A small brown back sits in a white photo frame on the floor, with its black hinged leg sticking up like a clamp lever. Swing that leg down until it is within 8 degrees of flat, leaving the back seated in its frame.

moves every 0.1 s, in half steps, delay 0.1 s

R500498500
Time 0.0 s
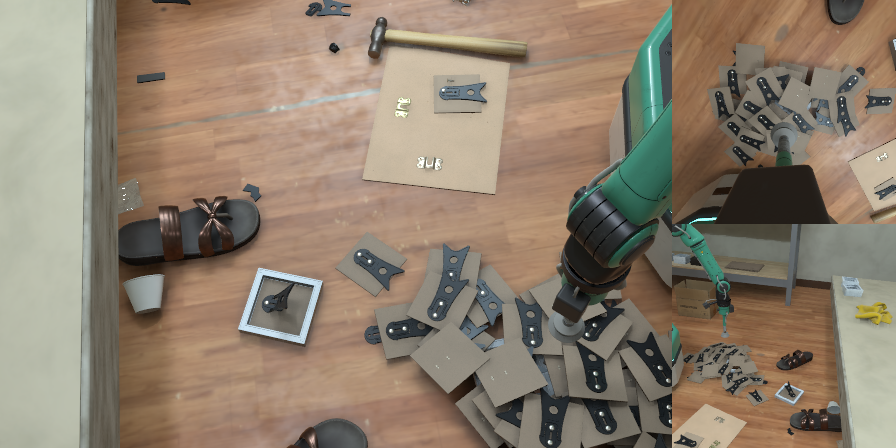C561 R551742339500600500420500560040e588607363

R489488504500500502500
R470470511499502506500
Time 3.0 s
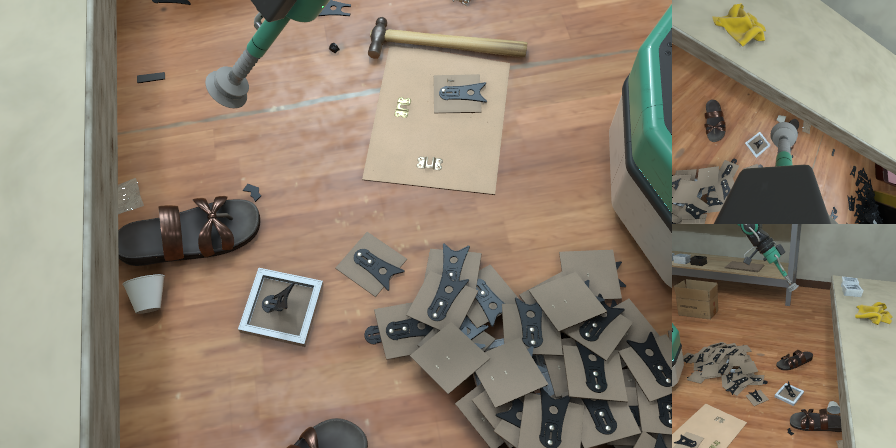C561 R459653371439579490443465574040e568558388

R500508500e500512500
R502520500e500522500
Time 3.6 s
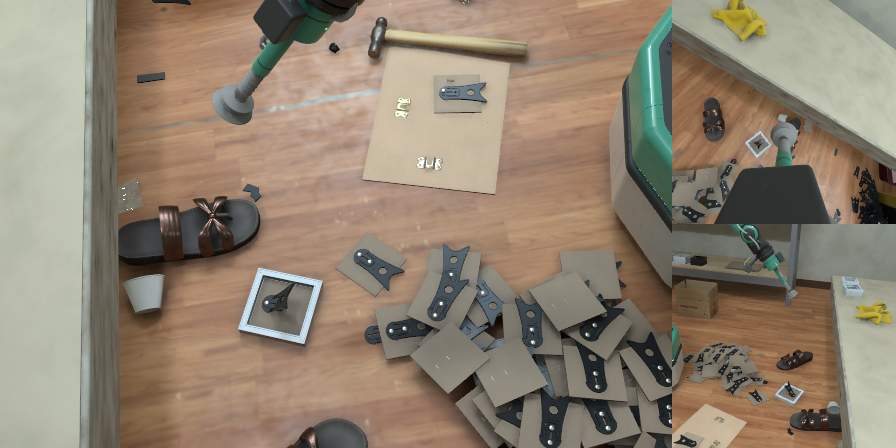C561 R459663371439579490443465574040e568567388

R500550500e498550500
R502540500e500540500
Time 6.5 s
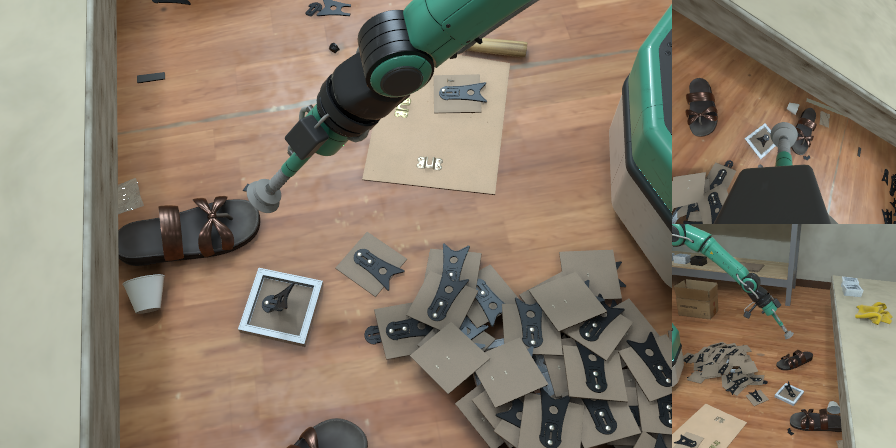C561 R459707371439579490443465574040e568612388

R502534500e500536500
R500540500e500542500
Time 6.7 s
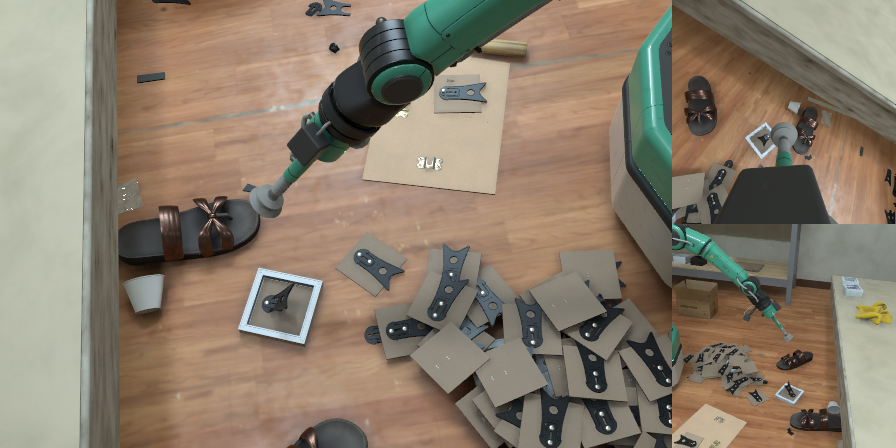C561 R459711371439579490443465574040e569616388

R500546500e498548500
R500546500e500546500
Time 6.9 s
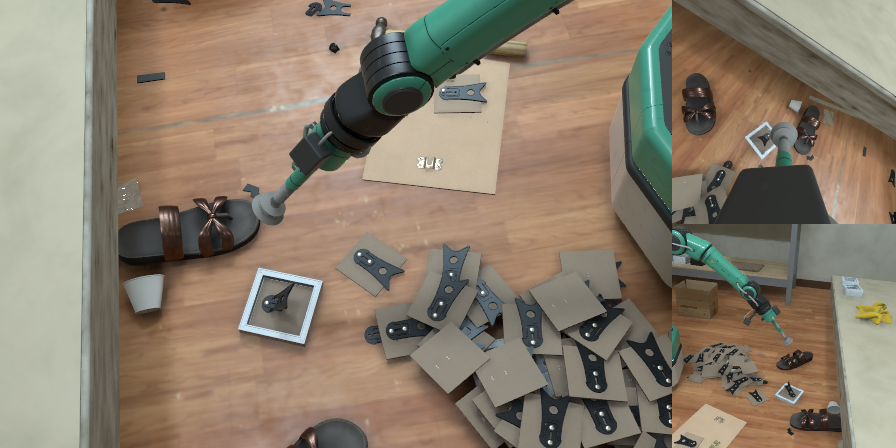C561 R460717371439579490443465574040e568621388

R500538500e500540500
R500534500e500536500
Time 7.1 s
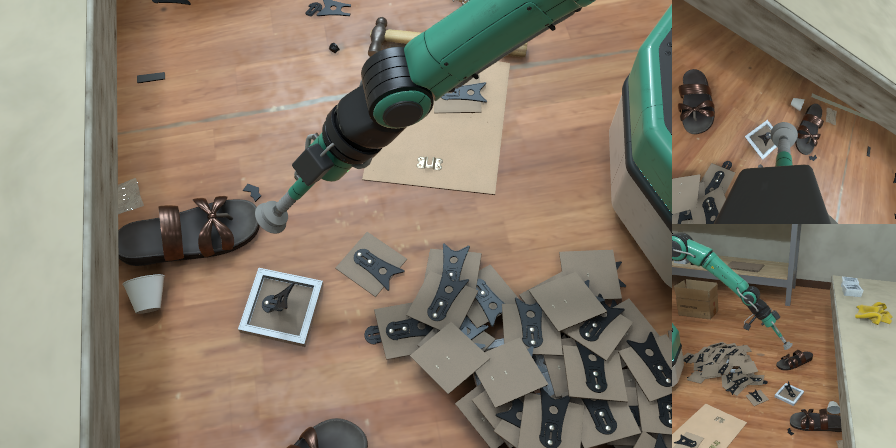C561 R459722371439579490443465574040e568626388

R500530500e500534500
R502532500e500536500
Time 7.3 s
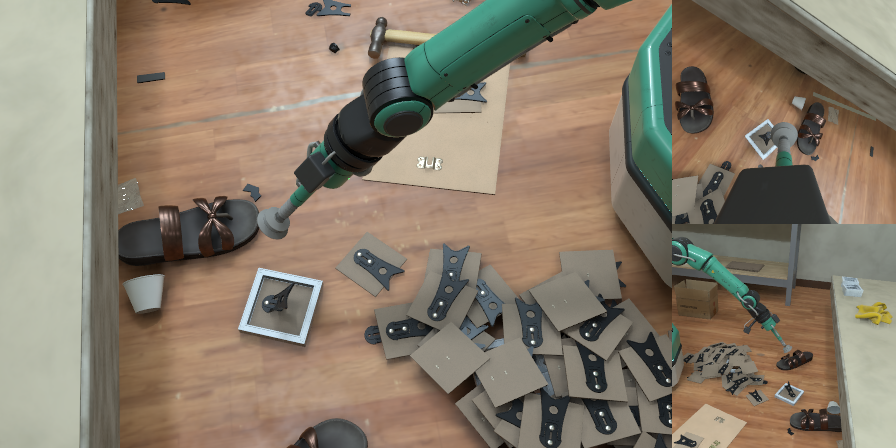C561 R459725371439579490443465574040e568630388

R502534500e500536500
R500532500e500536500
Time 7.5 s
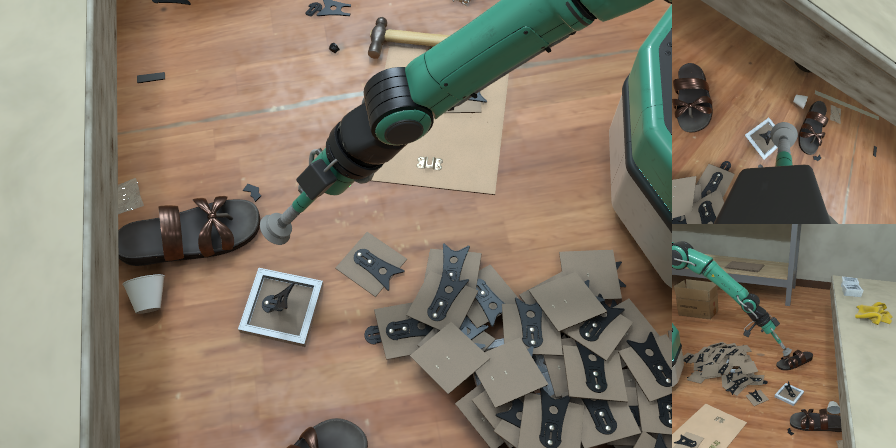C561 R460729371439579490443465574040e568634388

R500532500e500536500
R500534500e500536500
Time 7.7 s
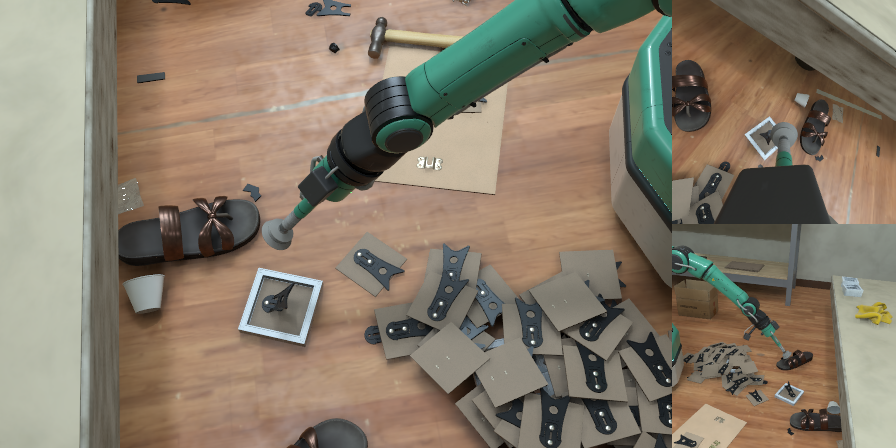C561 R459733371439579490443465574040e568638388

R500530500e500532500
R500528500e500530500
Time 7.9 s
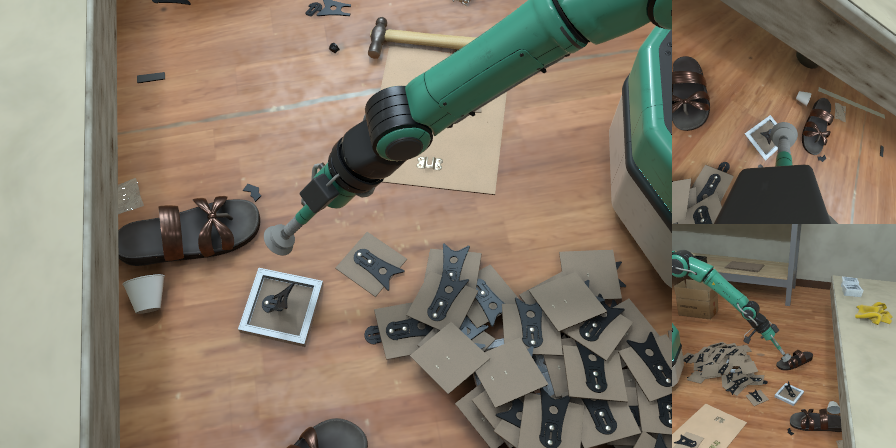C561 R459737371439579490443465574040e568642387

R502526500e500528500
R502526500e502528498
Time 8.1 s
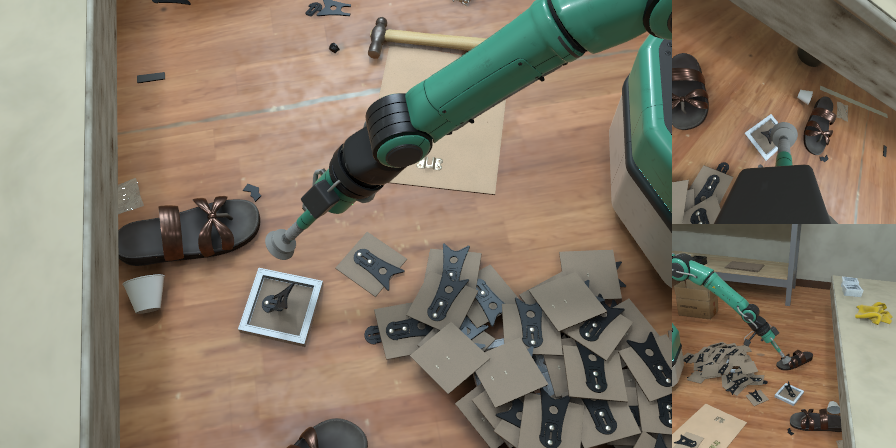C561 R459740371439579490443465574040e568645387

R500530500e500534498
R500532500e500534498
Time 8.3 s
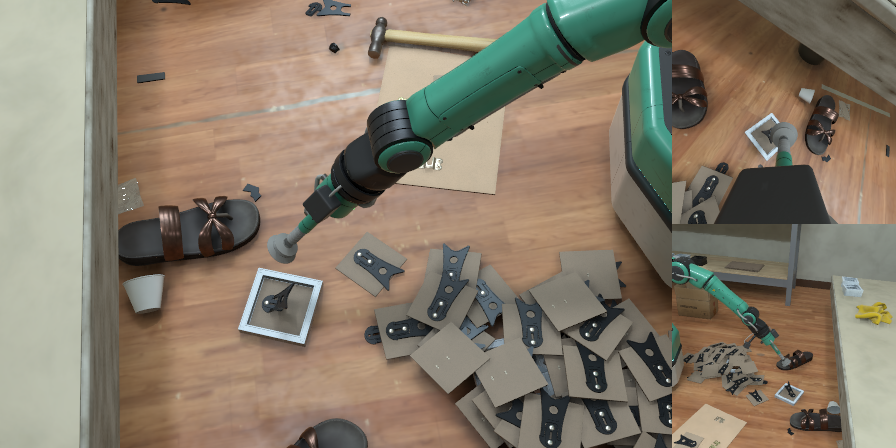C561 R459744371439579490443465574040e568648387

R500530500e500530500
R500522500e500526500
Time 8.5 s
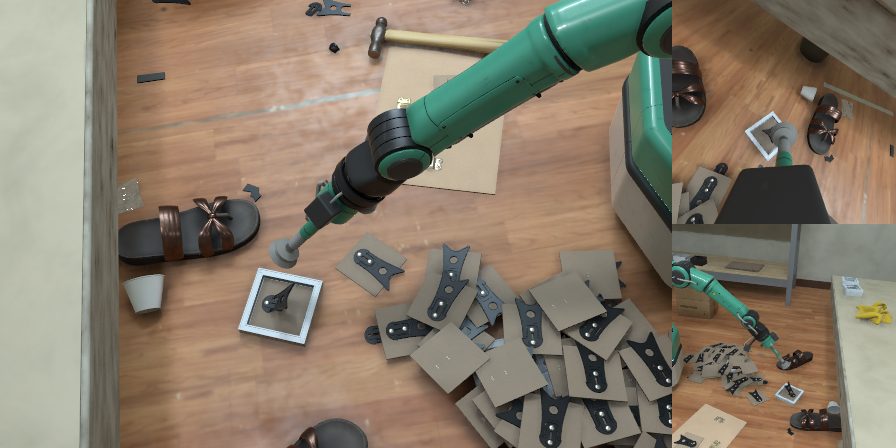C561 R459747371439579490443465574040e568652387

R502524500e502526500
R502528500e500530500
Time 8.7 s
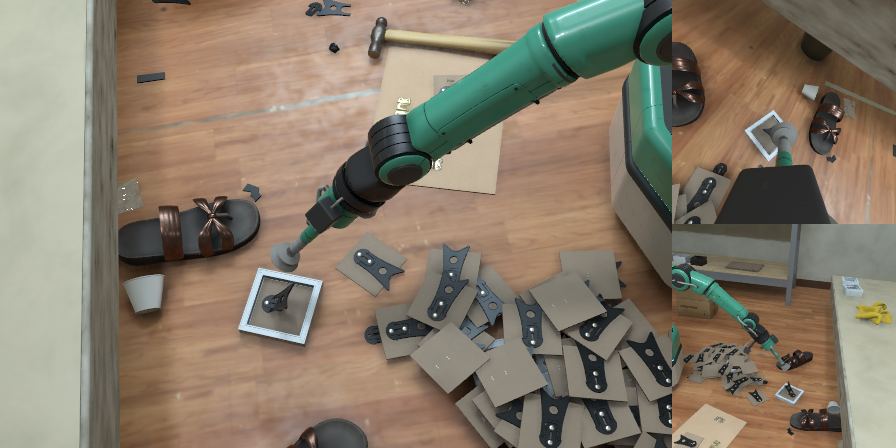C561 R459750371439579490443465574040e569655387

R500528500e500528500
R500520500e500524500
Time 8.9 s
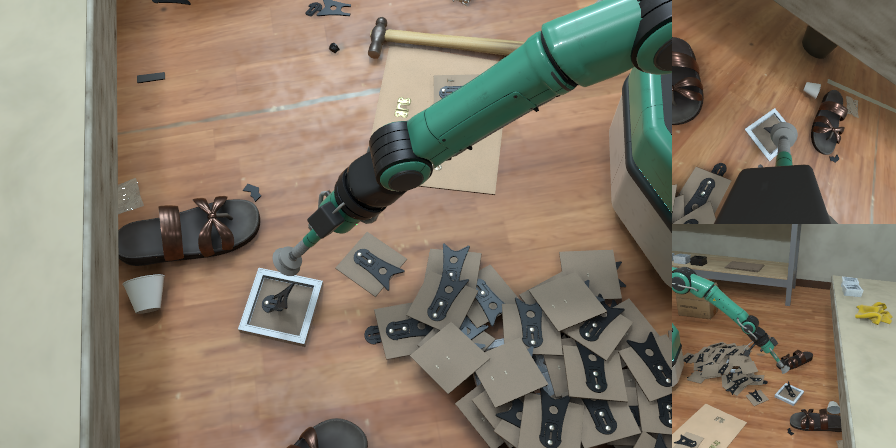C561 R459753371439579490443465574040e568658387

R500522500e500524500
R500520500e500522500
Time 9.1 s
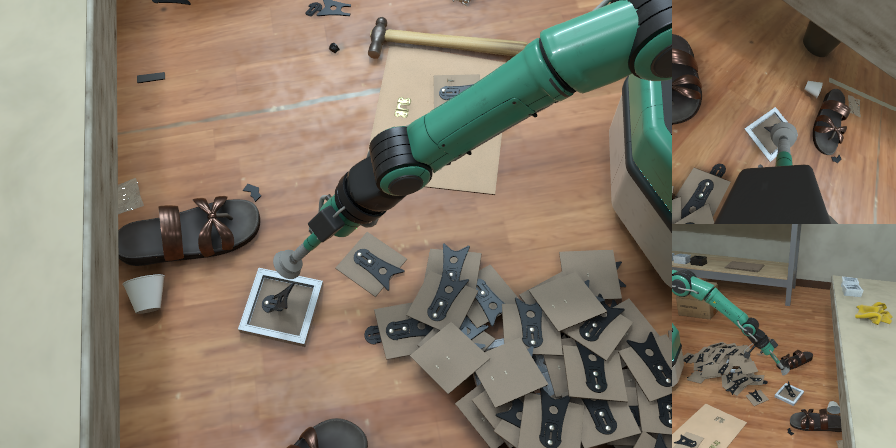C561 R459756371439579490443465574040e568660387

R500516500e500518500
R502512500e502514500
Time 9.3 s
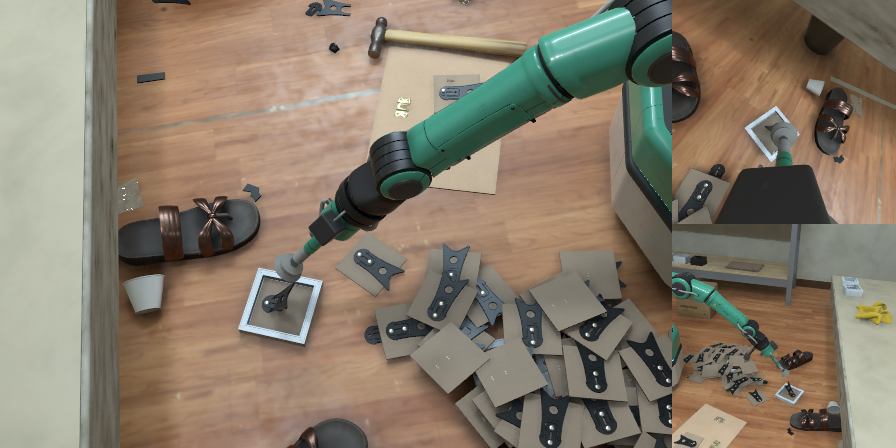C561 R459758371439579490443465574040e568662387

Re502508500
R500498500
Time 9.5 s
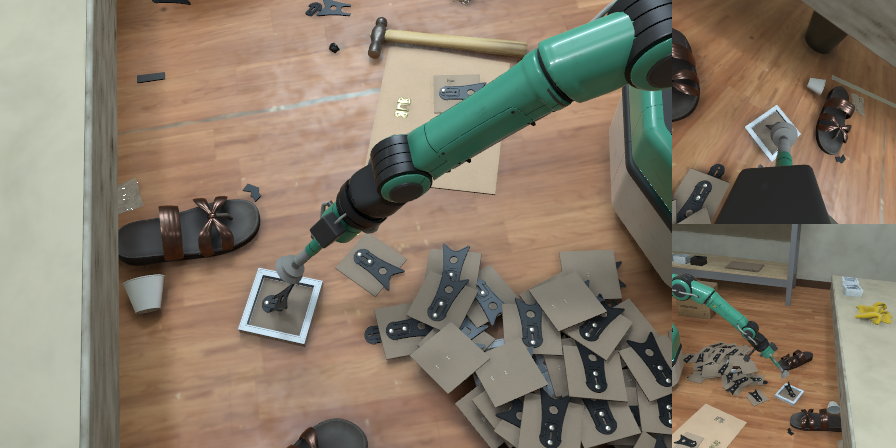C561 R460759371439579490443465574040e569664388

hold
Re500502500
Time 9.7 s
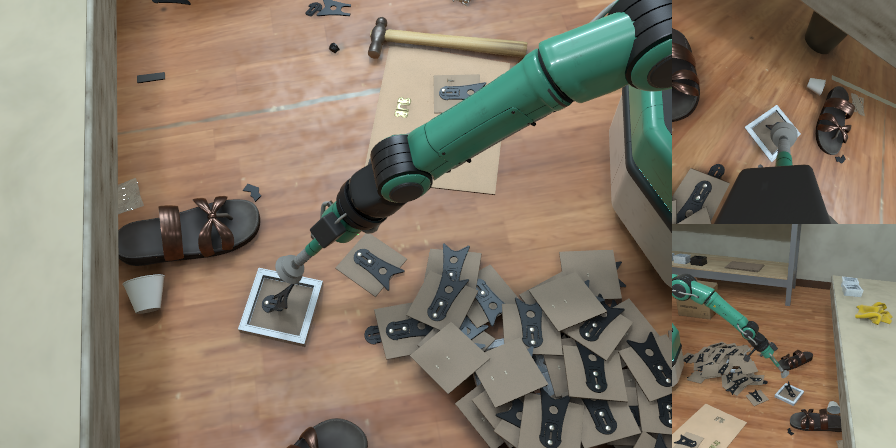C561 R460758371439579490443465574040e569663388

hold
R492502499499500504500
